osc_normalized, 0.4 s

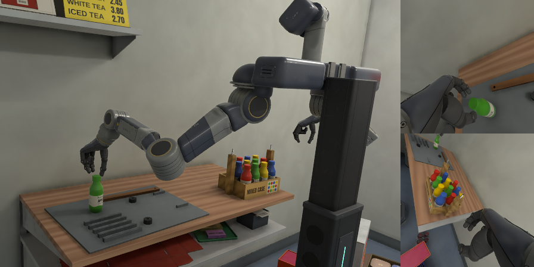R 373 -529 246, 0 0 -100, 74 67 0, 38, tips 15 21 124, 24 73 125, 7 73 125, -9 40 66, -21 39 60. L 537 498 168, 0 0 -100, -94 -35 0, 41, tips 15 -19 124, 24 -74 125, 6 -74 126, -10 -41 66, -22 -39 60. Base. Camera -626 956 564, 77 -61 -19, -61 -79 8

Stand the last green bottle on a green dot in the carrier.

[0.000, 0.000, 0.000, 0.000, 0.000, 0.000, 0.21, 0.000, 0.000, 0.000, 0.000, 0.000, 0.000, 0.000, 0.000, 0.000, 0.000, 0.000, 0.000, 0.000, 0.000, 0.000, 0.000, 0.004, -0.122, 0.004, -0.012, 0.014, 0.40, -0.001, -0.038, 0.000, 0.000, 0.039, 0.000, 0.000, 0.039, 0.000, 0.000, 0.000, 0.000, 0.000, 0.000, 0.000, 0.000, 0.000, 0.000]
